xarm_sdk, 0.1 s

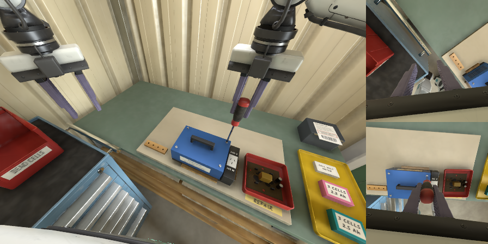R 457 -121 259, 0 0 -100, -38 -92 0, 29. L 400 350 256, 0 0 -100, 68 -74 0, 53. Base. Head 8 45. Camera 150 11 497, 70 10 -71, 14 -99 0
right.set_servo_cartesian([456.7, -121.3, 259.2, -179.9, -0.1, -22.4])
right.set_gripper_position(190)
left.set_servo_cartesian([399.6, 349.7, 256.3, 179.8, -0.2, 42.5])
left.set_gripper_position(355)
base.move(0.0, 0.0, 0.0)
head.move(7.9, 45.1)

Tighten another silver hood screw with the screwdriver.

right.set_servo_cartesian([456.8, -122.3, 254.2, -180.3, 0.3, -45.4])
right.set_gripper_position(0)
left.set_servo_cartesian([399.8, 349.3, 256.2, 179.9, -0.1, 42.5])
